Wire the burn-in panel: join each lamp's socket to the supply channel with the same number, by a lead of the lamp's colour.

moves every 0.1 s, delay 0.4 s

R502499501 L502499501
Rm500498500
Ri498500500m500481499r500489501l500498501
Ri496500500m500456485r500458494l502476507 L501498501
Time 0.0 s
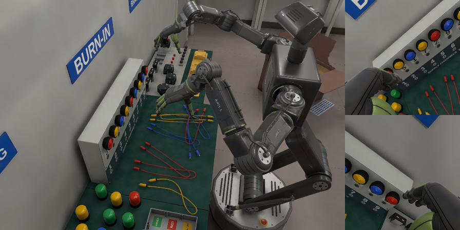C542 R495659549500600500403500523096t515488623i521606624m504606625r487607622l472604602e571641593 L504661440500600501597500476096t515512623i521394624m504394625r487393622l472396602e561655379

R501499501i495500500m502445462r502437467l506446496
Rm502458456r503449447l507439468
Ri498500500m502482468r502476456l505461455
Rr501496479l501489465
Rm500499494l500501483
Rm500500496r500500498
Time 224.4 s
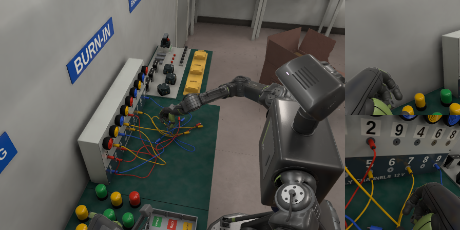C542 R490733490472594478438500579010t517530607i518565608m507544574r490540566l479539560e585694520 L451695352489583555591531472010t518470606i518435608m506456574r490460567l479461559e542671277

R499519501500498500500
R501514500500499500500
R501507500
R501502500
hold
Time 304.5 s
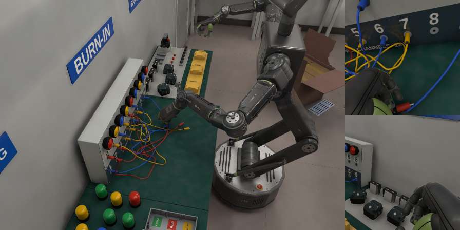C542 R549695657475582448405469496010t518529606i518565608m507543574r490541566l479539559e658654687 L496746522508594534596483522010t517471607i517435608m507456574r490459566l479461559e565688450

L498505496499502501500
L497509495497503502500
L496511494495503502500
L496510494496503502500
L498508495498502501500
L499508497
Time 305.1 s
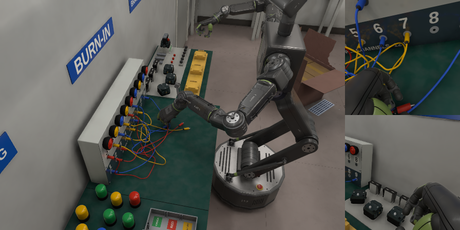C542 R549695657475582448405469496010t518529606i518565608m507543574r490541566l479539559e658654687 L494749520508595531597486519010t517471607i517435608m507456574r490459566l479461559e564689450

L500508499
L500506500
L500504499
L500503499
hold
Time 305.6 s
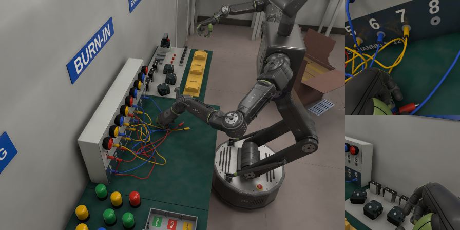C542 R549695657475582448405469496010t518529606i518565608m507543574r490541566l479539559e658654687 L493754519508596528598487517010t517471607i517435608m507456574r490459566l479461559e564691452

hold
hold
L502501500t500497500i501505500
hold
L502501500500500500500i500505500
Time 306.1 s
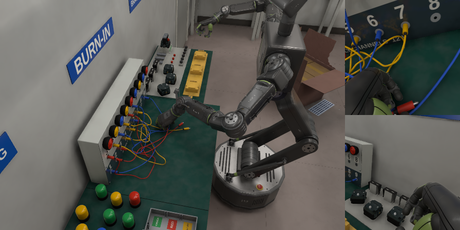C542 R549695658475582448405469496010t518529606i518565608m507543574r490541566l479539559e658654687 L493755519507596528598488517010t517471607i518435608m507456574r490460566l479461559e564691452

Lt500497499i500505500
Li500505500
L501501499t500496500i501505500
Lt500499499i500501499
Lt501495498i501504498m500500498r500500498l500500499
Lt501492496i501507496m500500497r500500497l500500497
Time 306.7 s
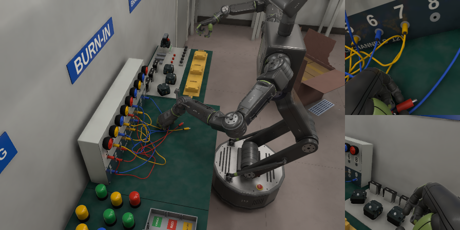C542 R549695657475582448405469496010t518529606i518565608m507543574r490541566l479539559e658654687 L493755519507596528598488517004t517468607i518443608m507456574r490459566l479461559e564692452

Lt501491496i502508496m500500497l501500497
Lm500500497r500500497
Lm500500497r500500497l501499497
Lm500500497
Li500508496m500500497r500500497
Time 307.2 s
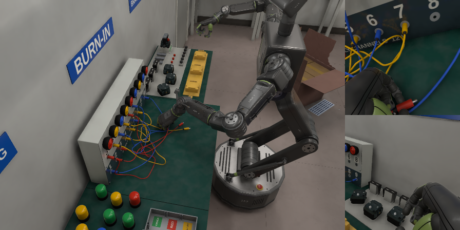C542 R549695657475582448405469496010t518529606i518565608m507543574r490541566l479539559e658654687 L493755519507596528598488517001t518466606i519444608m507456571r490459563l479461557e565692452

L500499499t501490495i501510494m500500497r500500497l500500498
L500495500t501484492i502515491m500500497
L500489501t502483491i503516490m500500497r500499497l500499498e497493499
L500482503500499500500m500500497
L500480503501497501500i503516490m500499498l500499499
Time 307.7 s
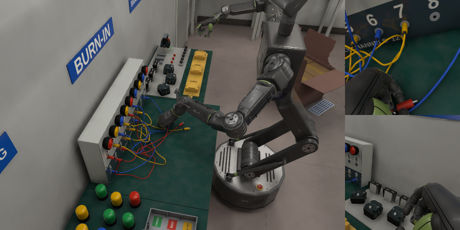C542 R549695657475582448405469496010t518529606i518565608m507543574r490541566l479539559e658654687 L493755519507596528598488517001t518466606i519444608m507456567r490459560l479460554e565692452

L500482504503495502500
L500485503503492502500m500499499r499499499l500499499
L500486504504488502500
L499485505505486503500
L499485506506484504500
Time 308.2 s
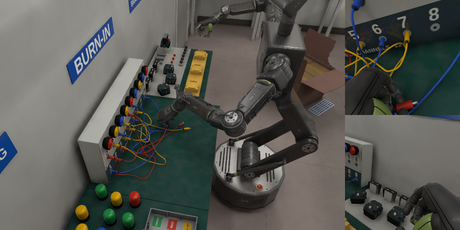C542 R549695657475582448405469496010t518529606i518565608m507543574r490541566l479539559e658654687 L493747521504595531597489523000t517465606i519445608m507455563r490459557l479459551e564689451

L499485507506483505500
L498486509506483505500
L497487512505483506500
L496490513504482506500
L495491514504482506500e490509520
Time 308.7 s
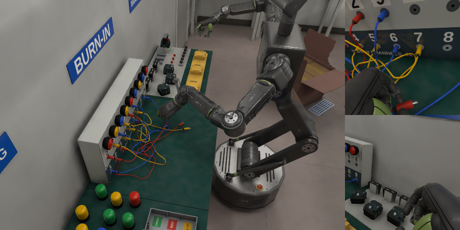C542 R549695657476582448405469496010t518529606i518565608m507543574r490541566l479539559e658654687 L491740524490592538589491545000t517465606i519445608m507455563r490458556l478458551e563691453

L494493514504483506500
L494495515504483507500
L494497515503483507500
L493498514503482507500
L492499514502482507500
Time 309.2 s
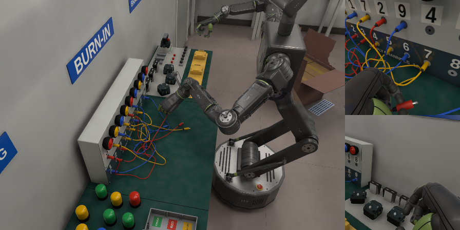C542 R549695658475582448405469496010t518529606i518565608m507543574r490541566l479539559e658654687 L488735531468586539571494571000t517465606i519445608m507455563r490458556l478458551e559696463

L491500513502483507500
L490502512501483507500
L490503510501483507500e492505534
L491504508500486506500
L491505505500489505500
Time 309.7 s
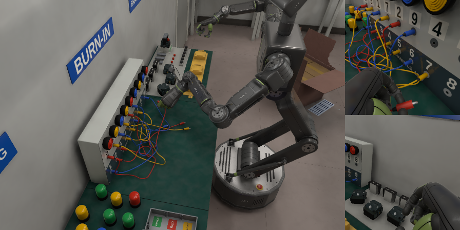C542 R549695658476582448405469496010t518529606i518565608m507543574r490541566l479539559e658654687 L482734539444578528542497591000t517465606i519445608m507455563r490458556l478458551e555703479

L490508504500492504500
L488511504500494502500
L485515503500497501500
L483517503
L486515501
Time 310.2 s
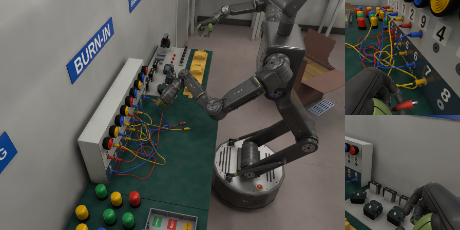C542 R549695658475582448405469496010t518529606i518565608m507543574r490541566l479539559e658654687 L476738543433572515521500598000t517465606i519445608m507455563r490458556l478458551e552705494

L492510500
L497504499
L500501499
hold
hold
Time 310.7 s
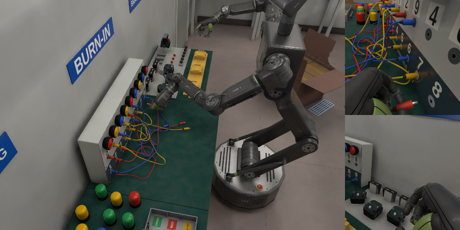C542 R549695658475582448405469496010t518529606i518565608m507543574r490541566l479539559e658654687 L469745544432572514520500598000t517465606i519445608m507455563r490458556l478458551e552705502

L497501499
L493502500
L491502500
L491503500
L491502500
L492500500
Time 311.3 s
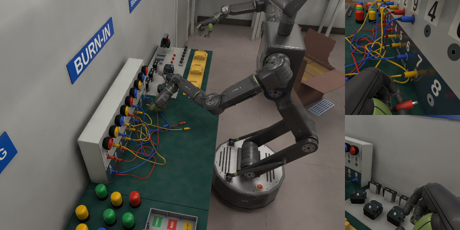C542 R549695658475582448405469496010t518529606i518565608m507543574r490541566l479539559e658654687 L467746544432572514520500598000t517465606i519445608m507455563r490458556l478458551e552705504

L493499501
L495499500
L496499500
L496498500
L497495501
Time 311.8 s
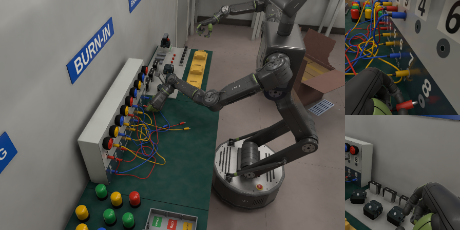C542 R549695658475582448405469496010t518529606i518565608m507543574r490541566l479539559e658654687 L462747545432572514520500598000t517465606i519445608m507455563r490458556l478458551e551703508

L499493501
L499492502
L499491502e496493501
hold
L498494502
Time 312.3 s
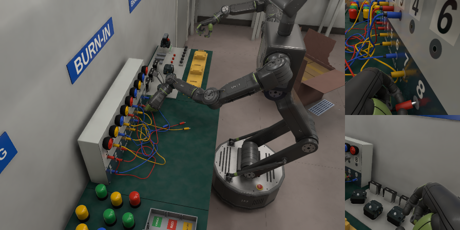C542 R549695658475582448405469496010t518529606i518565608m507543574r490541566l479539559e658654687 L461747545432572513520500598000t516465606i519445608m507455563r490458556l478458551e550703509

Lt505483490i504517489r500499499
hold
hold
L499492505t505480488i505519487
L499490507t506475483i506524482
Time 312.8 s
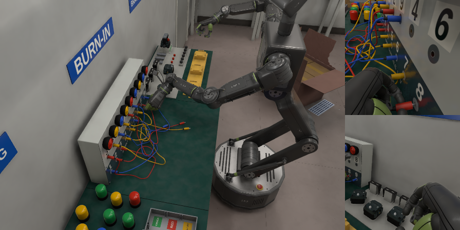C542 R549695657475582448405469496010t518529606i518565608m507543574r490541566l479539559e658654687 L461746545432572513519500598000t515465606i519445608m507455563r490458556l478458551e550701509

L497491508t506474482i506525480
L495492508
L493492509t506474481i506526478
L492493510i507527478
L492493511
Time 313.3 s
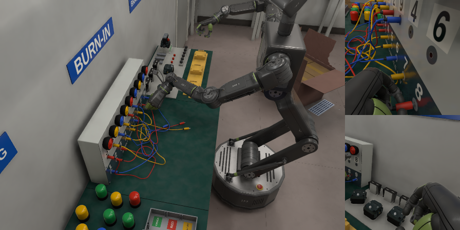C542 R549695657476582448405469496010t518529606i518565608m507543574r490541566l479539559e658654687 L461745546433573513519501598000t515464606i518444609m507455563r490457556l478458550e549701510

L493493512
L493493511
hold
hold
hold
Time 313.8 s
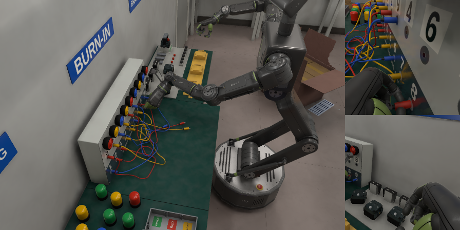C542 R549695657475582448405469496010t518529606i518565608m507543574r490541566l479539559e658654687 L459744547433573512518501598000t514462605i518441609m507455563r490457556l478458550e549699514

L497496504501501501500t507480486i507528480m500500501r500500501l500500501
L500498500500500500500t505491495i503516489m500501505r500501504
L500499499t504504501i500501497m499499507r500502509l501502505
L501498500t503509501i499495498m499501509r500501506l501503508
L505495500t502510502i497494499m500501508r500501504
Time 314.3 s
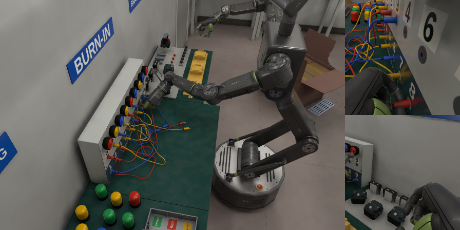C542 R549695657475582448405469496010t518529606i518565608m507543574r490541566l479539559e658654687 L459744547432573512518500598000t514461605i518440609m507455563r490457556l478458551e549699514

L511493498i499495499r500500504
L518490495t500503500r500500504
L523488494500501500500t500500499i500501500r500500505
L522489494500505500500r500501501
L517490495500508499500t500499500
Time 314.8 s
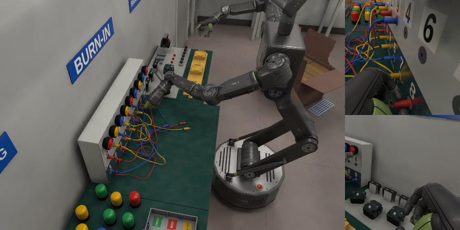C542 R549695658475582448405469496010t518529606i518565608m507543574r490541566l479539559e658654687 L461743548432573512518501598010t517471607i517435608m506457574r490459564l479461559e549701511

L514492496500511499500e502501471
L513493496500514499500r500500499e502499469
L513494496499517498500e504498467
L513493496499518498500
L513493496500519498500
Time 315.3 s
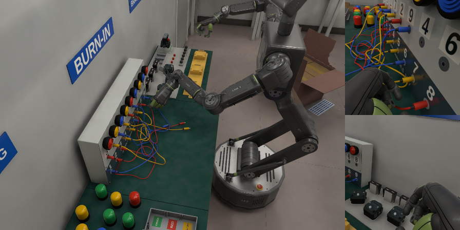C542 R549695658475582448405469496010t518529606i518565608m507543574r490541566l479539559e658654687 L471738545434573517526500597010t518471606i518435608m507457575r490460567l479461559e551704496

L513493496500519498500
L512492496499519498500
L512493496499519499500
L513493495499519499500e507487470
L513494495499519498500e507485471
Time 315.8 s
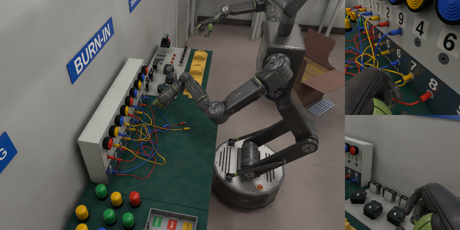C542 R549695658475582448405469496010t518529606i518565608m507543574r490541566l479539559e658654687 L478735544445575536555500583009t517470606i518435608m507457575r490460566l479461559e554702478

L512493495499518498500e508485473
L513495494498519499500
L512495493498519499500
L512495492499519499500
L512495492499518499500
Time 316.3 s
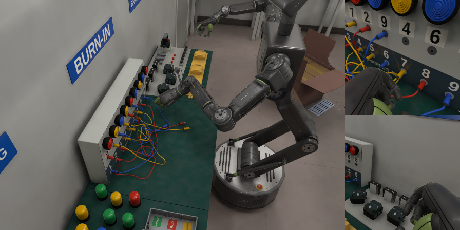C542 R549695658475582448405469496010t518529606i518565608m507543574r490541566l479539559e658654687 L485732543463578550581500559009t517470606i518435608m507457575r490460566l479461559e558696463

L512496491498519499500
L511497491498519499500
L511498490499519500500
L511498490498519500500
L511498490498519499500e504479488
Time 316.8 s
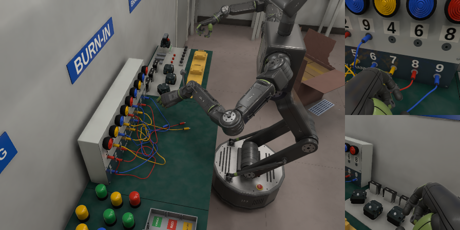C542 R549695657475582448405469496010t518529606i518565608m507543574r490541566l479539559e658654687 L493730539485581557597501525009t517470606i518435608m507457575r490460566l479461559e564688451

L510499489498519499500
L509500488498519500500
L510500489498519500500
L509500488499519500500
L509501488499519501500
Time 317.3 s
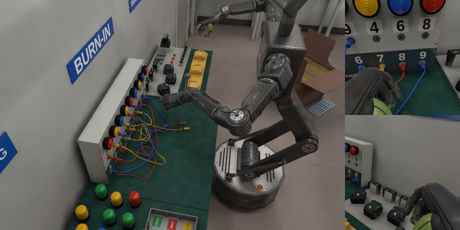C542 R549695657476582448405469496010t518529606i518565608m507543574r490541566l479539559e658654687 L499730535504582557600500493009t517470606i518435608m507457575r490460566l479461559e567678443

L509501489498520501500
L509501489498520501500
L508501489499519501500
L508502488499519501500
L508502488499520501500
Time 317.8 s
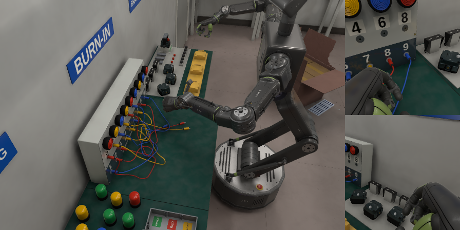C542 R549695657475582448405469496010t518529606i518565608m507543574r490541566l479539559e658654687 L504731527523585548590500457009t517470606i518435608m507457575r490460566l479461559e569675441

L508503488499520501500
L507503488499519502500
L507503489498519502500
L508504489498519502500
L507505489499518502500
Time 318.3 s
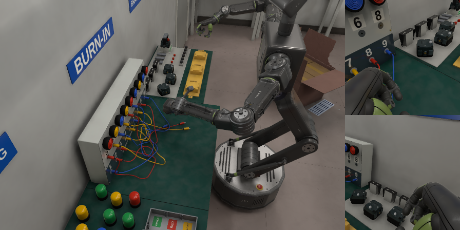C542 R549695657475582448405469496010t518529606i518565608m507543574r490541566l479539559e658654687 L508733521536586536570500428009t517470606i518435608m507457575r490460566l479461559e567678443

L507506489499518501500
L507506489499519501500e490501510
L506507491499518502500
L505509492500516502500
L505511493500515502500
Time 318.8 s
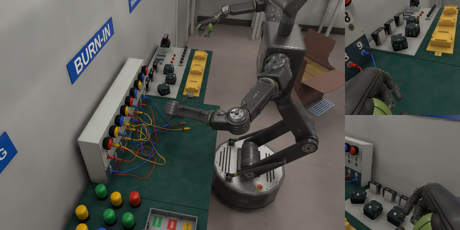C542 R549695657475582448405469496010t518529606i518565608m507543574r490541566l479539559e658654687 L511735515542588521544501410009t517470606i518435608m507457575r490460566l479461559e564681447

L505513494499512501500
L504515495499508501500
L502516497500504501500
L501514499500502500500
L501508500
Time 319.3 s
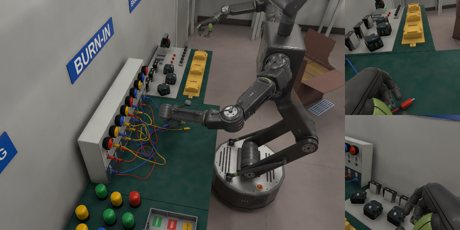C542 R549695657475582448405469496010t518529606i518565608m507543574r490541566l479539559e658654687 L514742510544590506513500401009t517470606i518435608m507457575r490460566l479461559e560683452

hold
L500499499
hold
L501499499
L504502499501499501500
